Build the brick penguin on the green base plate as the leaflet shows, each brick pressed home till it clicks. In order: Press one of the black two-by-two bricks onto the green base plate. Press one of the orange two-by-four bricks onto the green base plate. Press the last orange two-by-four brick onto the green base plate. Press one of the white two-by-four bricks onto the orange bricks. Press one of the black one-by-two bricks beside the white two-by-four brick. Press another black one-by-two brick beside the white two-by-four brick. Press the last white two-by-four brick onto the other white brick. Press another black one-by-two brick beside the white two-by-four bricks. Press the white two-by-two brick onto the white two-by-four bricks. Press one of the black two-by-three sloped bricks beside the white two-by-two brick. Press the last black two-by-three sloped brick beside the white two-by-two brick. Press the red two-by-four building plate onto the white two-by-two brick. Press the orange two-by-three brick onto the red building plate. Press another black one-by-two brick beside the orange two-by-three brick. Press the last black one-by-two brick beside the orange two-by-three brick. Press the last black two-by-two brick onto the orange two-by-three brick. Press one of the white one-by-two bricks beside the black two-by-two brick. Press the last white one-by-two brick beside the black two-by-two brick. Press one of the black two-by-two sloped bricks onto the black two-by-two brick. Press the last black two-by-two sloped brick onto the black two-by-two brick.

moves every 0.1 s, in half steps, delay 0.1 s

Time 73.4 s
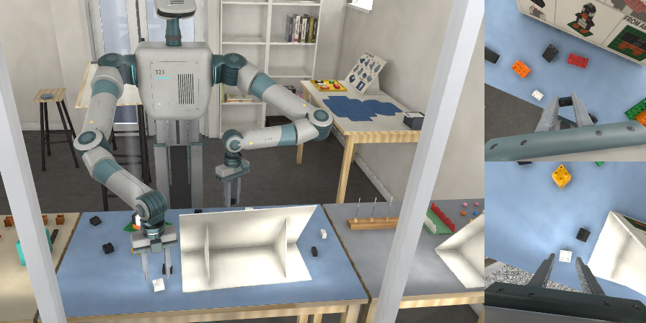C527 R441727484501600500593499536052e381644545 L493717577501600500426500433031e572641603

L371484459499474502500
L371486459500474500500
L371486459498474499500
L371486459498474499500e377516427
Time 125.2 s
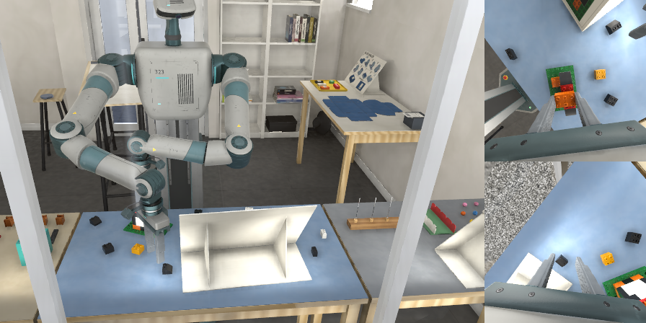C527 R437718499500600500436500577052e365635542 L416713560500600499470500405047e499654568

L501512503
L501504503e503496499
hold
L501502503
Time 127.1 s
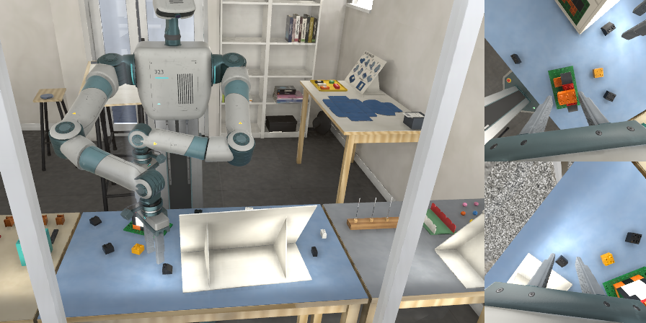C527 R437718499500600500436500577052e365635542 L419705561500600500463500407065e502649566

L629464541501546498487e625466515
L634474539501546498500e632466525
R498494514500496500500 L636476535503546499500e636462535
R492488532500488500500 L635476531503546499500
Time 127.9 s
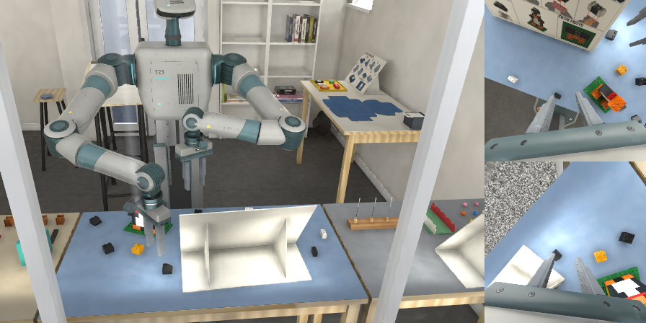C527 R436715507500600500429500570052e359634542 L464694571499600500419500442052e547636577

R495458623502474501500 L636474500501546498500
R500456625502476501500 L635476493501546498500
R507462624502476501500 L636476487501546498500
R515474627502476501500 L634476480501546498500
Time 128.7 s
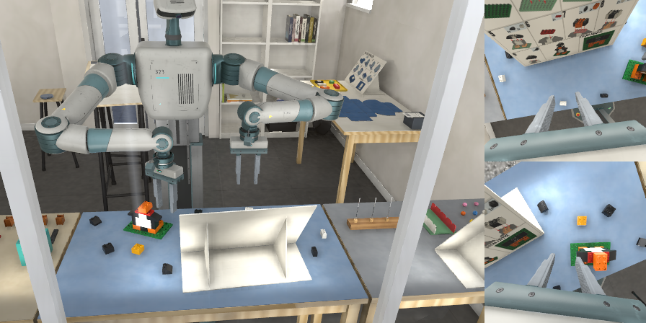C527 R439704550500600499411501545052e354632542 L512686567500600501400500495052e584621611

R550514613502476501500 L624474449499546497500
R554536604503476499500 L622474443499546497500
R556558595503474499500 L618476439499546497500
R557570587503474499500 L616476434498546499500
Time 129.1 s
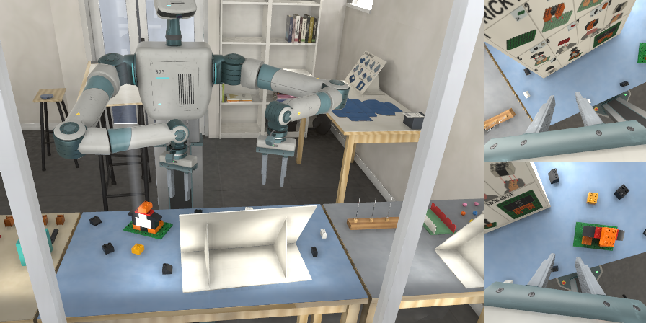C527 R448706570500600499405500531052e368637542 L535682558499600501403499523052e590615622

R555570578500474500500 L614474429498546499500
R549566566500476500500 L611474425499546497500
R539560549500476500500 L608480422499548497500
R526552534501476498500 L605490418499548497500
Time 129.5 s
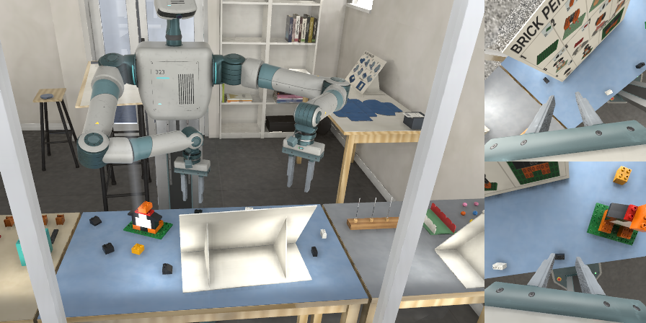C527 R458719584500600500401500516052e383647546 L556678545499600501413498549052e590613623

R513536519501480498500 L586522427497546497500
R506518511 L555566450497546497500e482524468
L524608476497546497500e486538478
R499500502 L507630494499548497500e488546488
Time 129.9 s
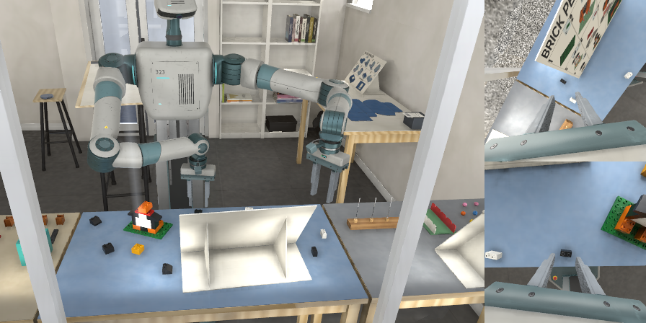C527 R462726588500600500400500503052e388651548 L572681533499600501430498571052e587614616

L497638501498548499500
L495638502498546499500
L495630502498546499500
L497620503498546499500
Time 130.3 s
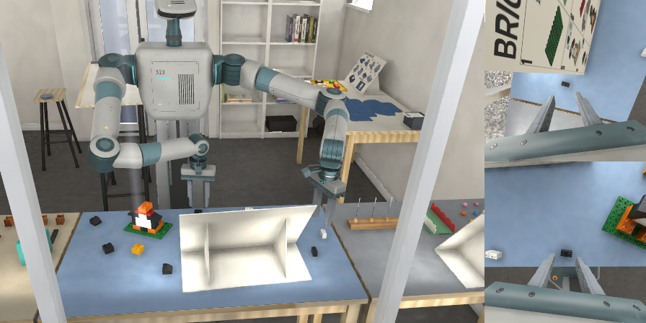C527 R462726588500600500400500503052e388651548 L573704532500600501454499589052e585623614

L497600501498546499500
L497578503498546499500
L497550503498538499500
hold
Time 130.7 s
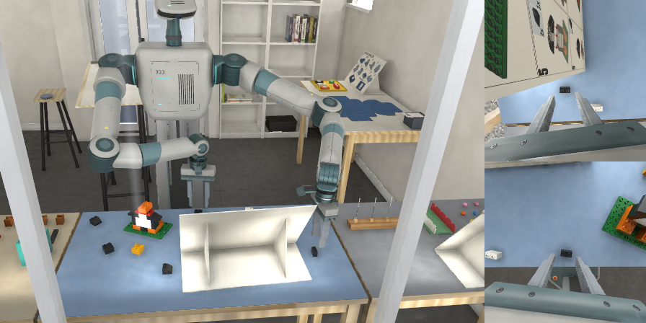C527 R462726588500600501400500503052e388651548 L573724532500600501480499598052e582632612

hold
hold
hold
hold
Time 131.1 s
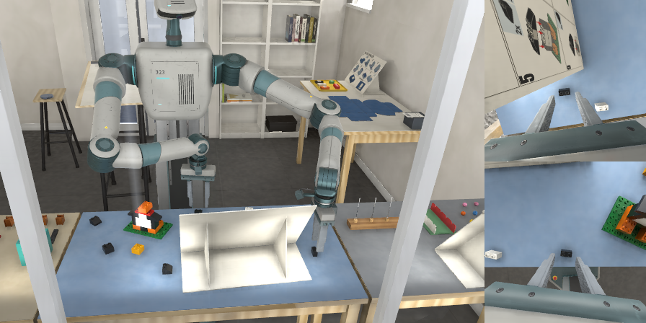C527 R462726588500600501400500503052e388651548 L573727532500600501490499599052e582633612

hold
R496498500 L496496500
hold
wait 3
R497516501498498499500
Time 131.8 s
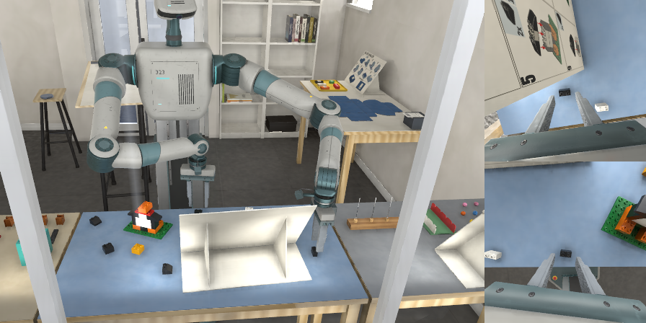C527 R462726588500600501400500503052e387651548 L573727532500600501490499599052e581633612

R497534501
R497544503
R497542503
R497530503
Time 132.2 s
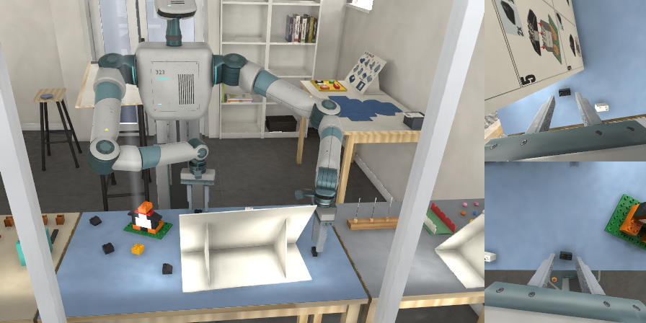C527 R462732588500600500400500502052e387653549 L573727532500600501490499599052e581633612

R497518501
hold
hold
hold
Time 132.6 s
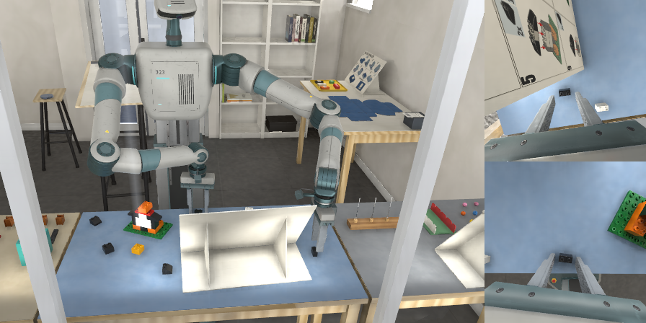C527 R462736588500600500400500502052e387656550 L573727532500600501490499599052e581633612

R499498502500500500460
R499498502500500500460
R499498502500500500460
hold
R497488501
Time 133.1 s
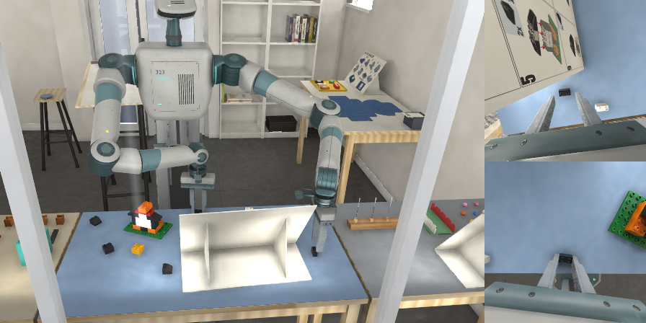C527 R462736588500600500400500502031e387656550 L573727532500600501490499599052e581633612

R497470501500504500500
R496454500500512500500
R494448499500526500500
R487448494500538500500
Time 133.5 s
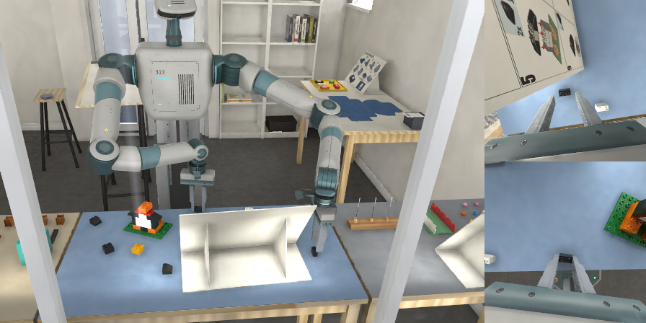C527 R461730588500600500400500507031e387654549 L573727532500600501490499599052e581633612

R482448487500544500500
R474448480500544500500
R470450475500544500500
R469452473500544500500
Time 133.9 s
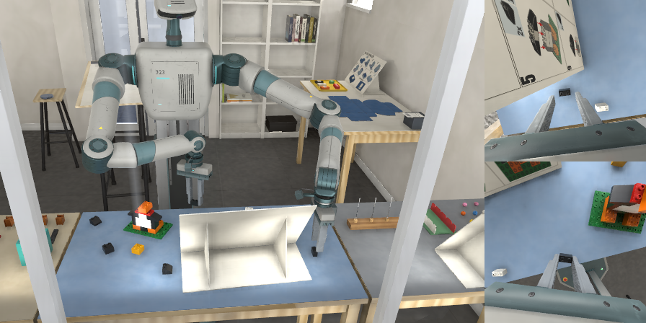C527 R458721585500600500405500532031e383652548 L573727532500600501490499599052e581633612

R464452473500546500500
R465454471500546500500
R463454470500546500500
R463456470499544502500
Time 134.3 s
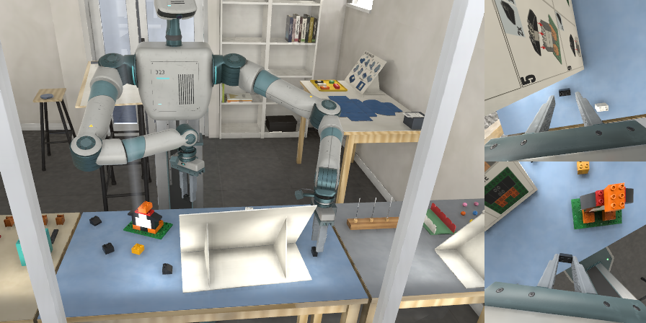C527 R452713580501600500418500557031e375649546 L573727532500600501490499599052e581633612

R463458470499544502500
R463458470500544500500
R463458470500544500500
R459460468500544500500
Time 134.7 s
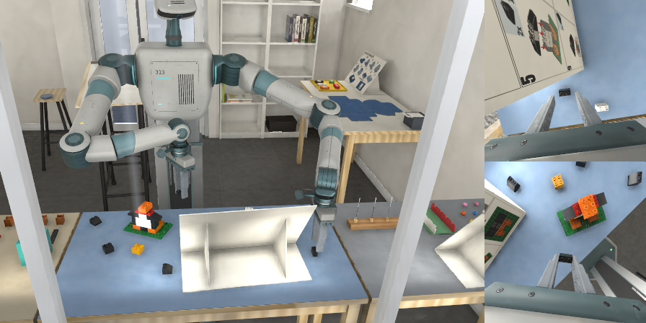C527 R446706574500600500437500578031e368646545 L573727532500600501490499599052e582633612

R460468467500544500500
R457478465500546500500
R454488461500546500500
R452496461500546500500
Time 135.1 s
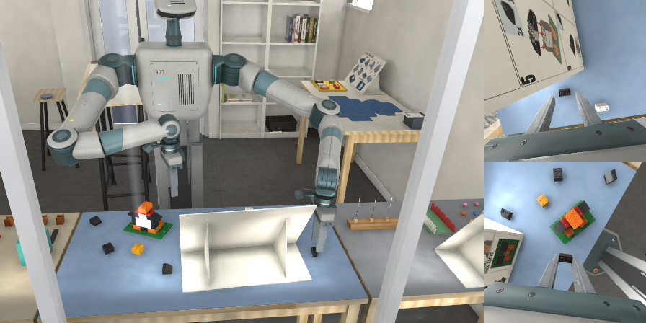C527 R439700568500600500461500592031e359644545 L573727532500600501490499599052e582633612

R451500458499544502500
R452504461497544501500
R456508462497544501500
R460512467498544499500
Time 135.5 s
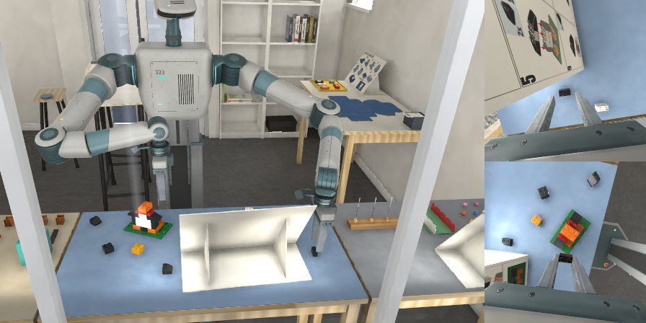C527 R431701561500600500487500599031e349643547 L573727532500600501490499599052e582633612

R465516471500544500500
R471520478500544500500
R480526486500546500500
R490530493498538499500
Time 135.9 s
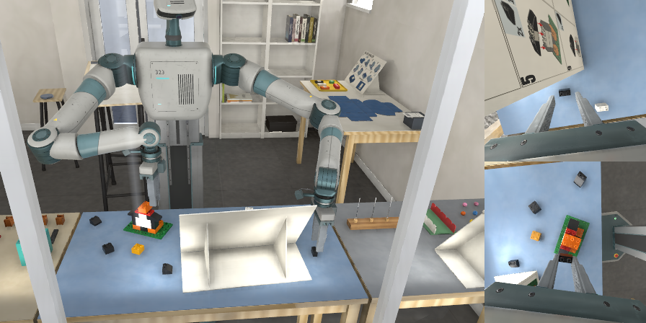C527 R425704556500600500515500599031e342645550 L573727532500600501490499599052e582633612

R495532498498524499500
R497528501
hold
hold
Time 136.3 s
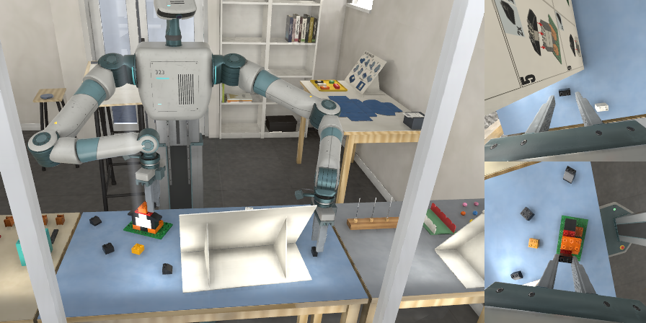C527 R425710555500600499529501596031e340650552 L573727532500600501490499599052e582633612

hold
hold
R489502504500502500500
R483506508500504500500
R481508507
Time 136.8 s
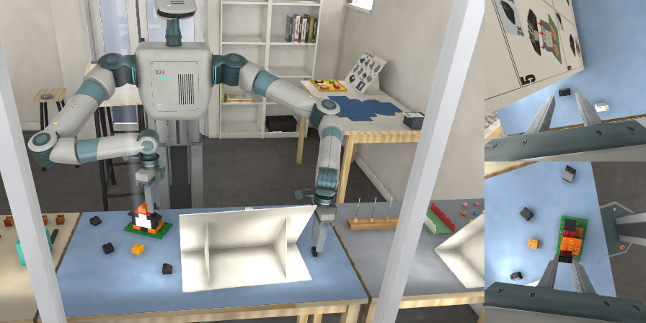C527 R424710555500600499529501596031e340650552 L573727532500600501490499599052e582633612

R487508505
R493506501
R497504501
R499504502
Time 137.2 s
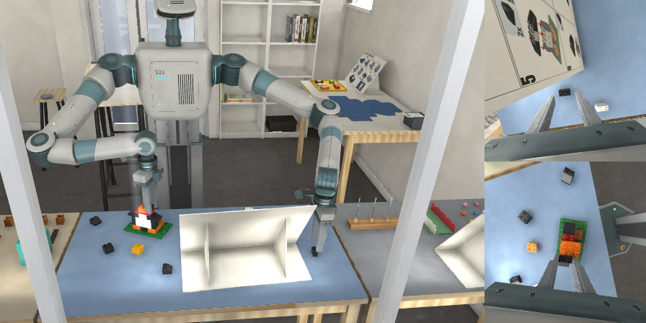C527 R422712555500600499530501595031e338651554 L573727532500600501490499599052e582633612

R498504504
R497510503
R497516503
R497520501
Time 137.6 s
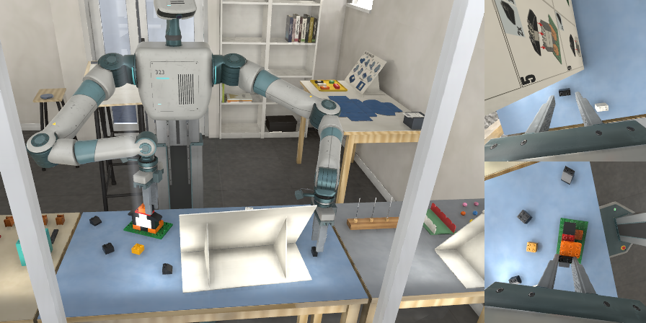C527 R422713556500600499530501595031e338651554 L573727532500600501490499599052e582633612

R497518501
R497520501 L497498501
R497518501
R497510501
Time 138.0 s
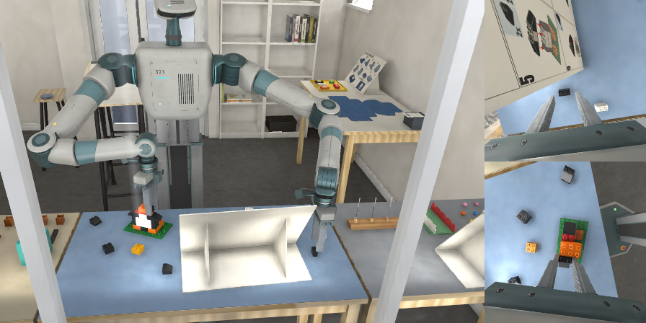C527 R422713556500600499530501595031e338652554 L573727532500600500490500599052e581633612

R497502501
R497500501
hold
hold
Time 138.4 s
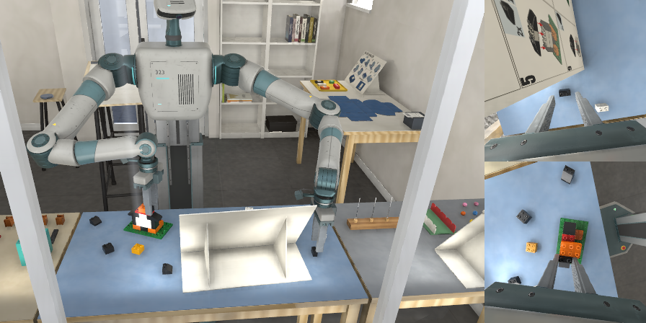C527 R422713556500600499530501595031e338652554 L573727531500600501490499599052e581633612

R497500503500500500518 L498512504498502499500
L499528502e491510491
L499540502
R497494501 L497536501500502500500
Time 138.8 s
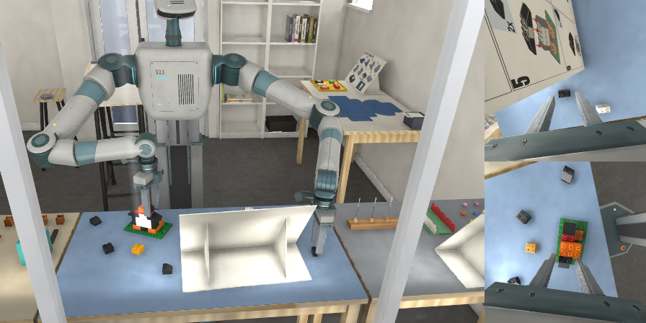C527 R422713556500600500530500595049e338652554 L573730532500600500491500600052e581634612

R499476502501500498500 L497528503
R495456498 L497516501500502500488
R475444478501502498500
R451448454 L497498501498500499460
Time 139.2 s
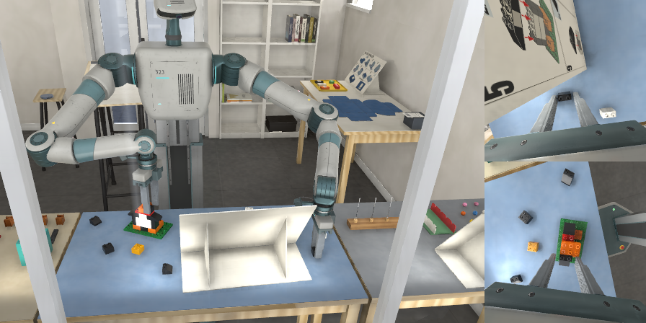C527 R422709555500600500530500595049e337650553 L573735532500600500492500600040e580636611

R426468431 L497496503498500499460
R412492418500502500503
R405514413500504500500
R406528411500504500500
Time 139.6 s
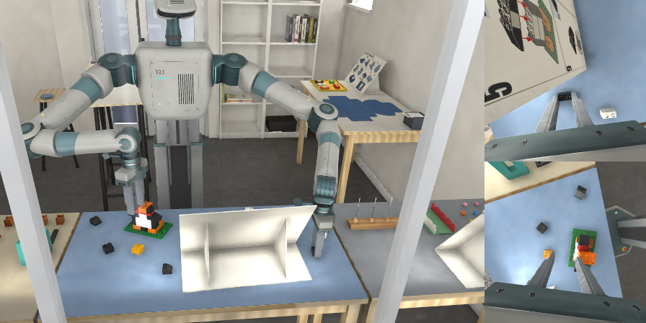C527 R409704543501600500532500595052e327643555 L573735532500600500492500600031e580636611

R408534412500504500500
R410536413e454486525 L499494502500498500500
R410536413498504499500e462486520 L499474502500496500500
R409536415 L499446502500492500500
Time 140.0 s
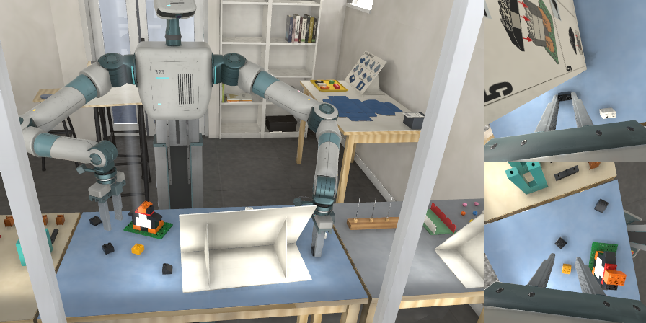C527 R393710527501600501534499594052e316640561 L573735532500600500491500600031e580636611

R416532423497504501500 L499412502500480500500
R427528434 L497388501500466500500
R443522448 L499370502502458501500e517446506
R456516460498502499500 L498364504502454501500e516442507
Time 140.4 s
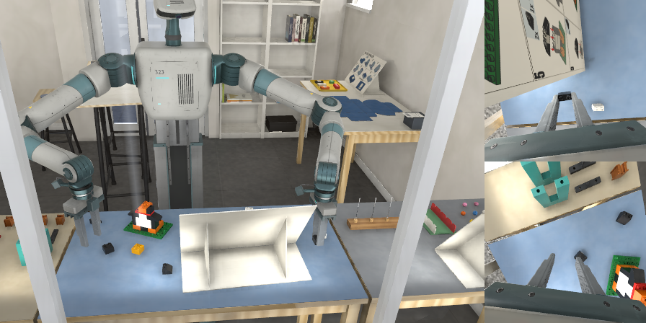C527 R379716513501600501535499594052e311639563 L573720532501600499477501597031e583631614

R475508478 L499360502502454501500e513442501
R489502491 L498362504502454501500e510446502
L499360502502454501500e506450501
L494364504500454500500e504448495
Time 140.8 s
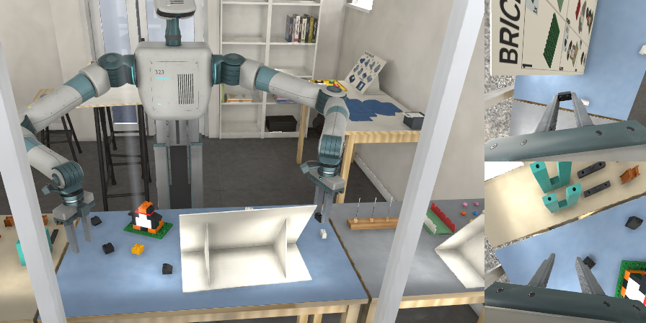C527 R375718509501600501536499593052e310639564 L573695532500600500451501587031e586620616

L468378507500454500500
L437404513500454500500
L402444517502456501500
L381480521502456501500
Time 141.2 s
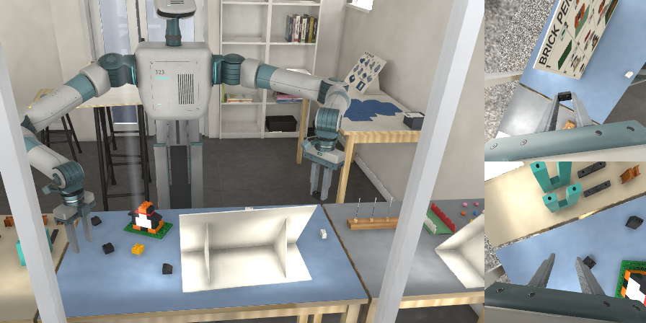C527 R375718509501600500536499593052e310639564 L566675533501600499428501569031e587612616

L368508524501454503500
L365520527501454503500
L365522527501454503500e475516458
L363522526501454503500
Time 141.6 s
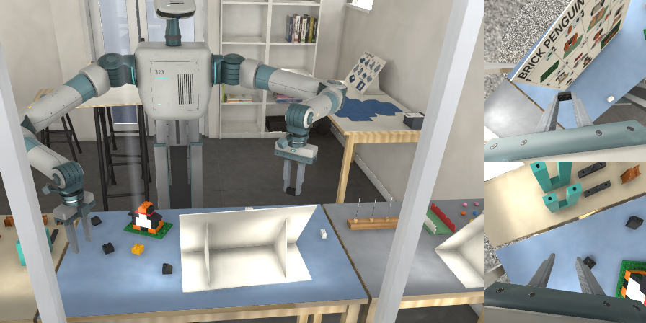C527 R375718509501600500536499593052e310639564 L544676537501600500412501547031e585613612

L363522526499454502500
L363524526499454502500
L363522526501454503500
L366522525501454503500
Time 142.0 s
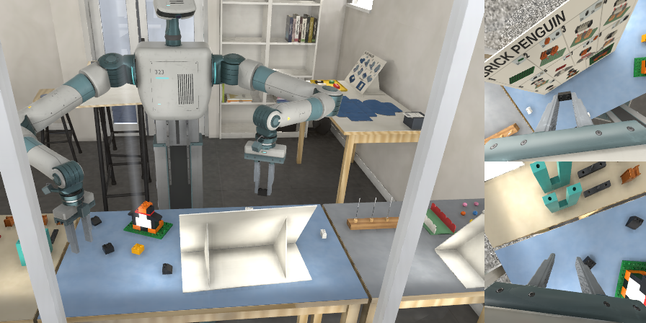C527 R375718509501600500536499593052e310639564 L520680541501600499402501520031e580617604

L366522525501454503500e436522427
L365522527500454500500
L365520527500454500500
L365520527499454502500
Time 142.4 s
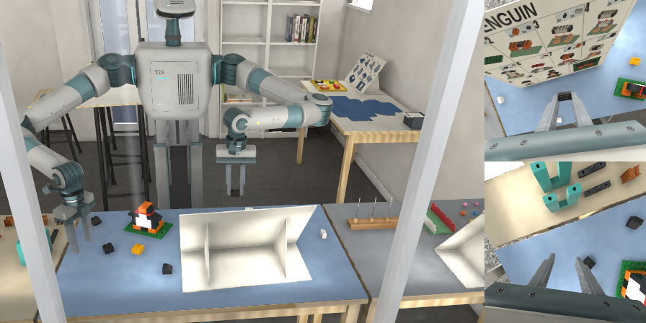C527 R375718509501600500536499593052e310639564 L496685545501600500400501492031e569621591

L366522525499454502500
L366522525499454502500
L366522525499454502500
L368522526499454502500
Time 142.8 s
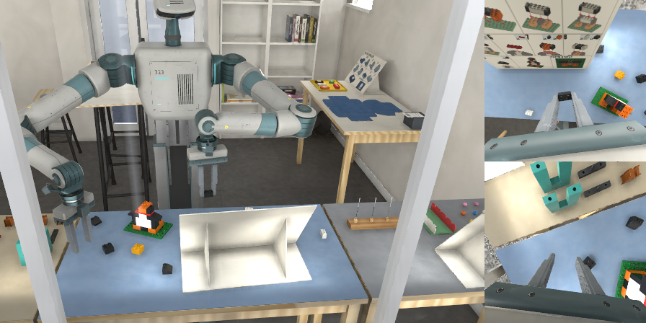C527 R375718509501600500536499593052e310639564 L472689549501600500407501464031e553627579

L368522526499454502500e388534447
R501498503 L368522526499454502500e385530452
L368520526499454502500
L367522527499454502500
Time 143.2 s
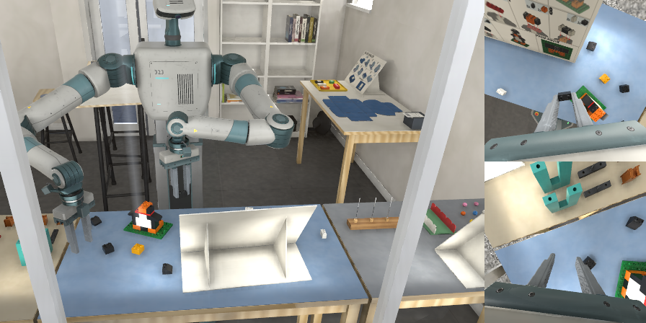C527 R374718509501600500536499593052e310639564 L448693553501600500420501440031e533633569

L368520526499454502500
L369522526499454502500
L370524525499454502500
L377530525499454502500
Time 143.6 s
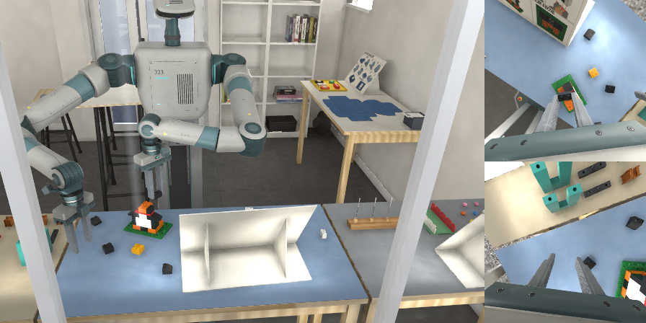C527 R374718509501600500536499593052e310639564 L424697557501600500441501420031e510639563

L396542521499454502500
L423550515499456502500e426538513
L458552510497468501500
L484544506499480502500
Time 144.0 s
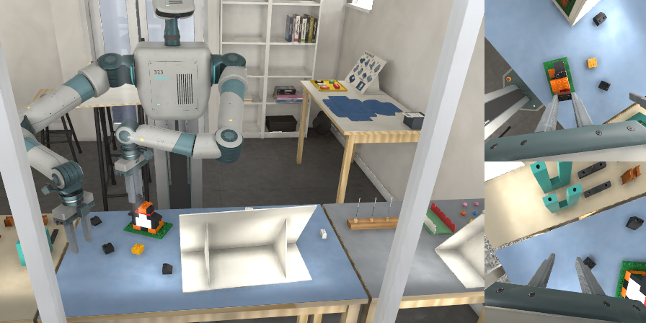C527 R374718509501600500536499593052e310639564 L406705561501600501465501406031e491647564

L498528504
hold
L502502501
hold
